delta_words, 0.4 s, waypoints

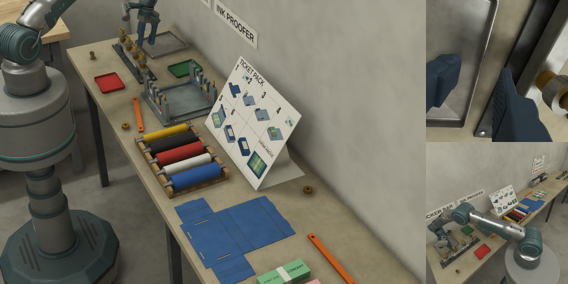R -336 1269 2367, -22 96 -15, -82 -26 -51, 39. Base. Camera 1324, 0 61 79, 100 1 0

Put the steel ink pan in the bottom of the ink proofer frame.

R left 3 down 42 away 12 tipnear 3 tipleft 6 close 28 B500500500
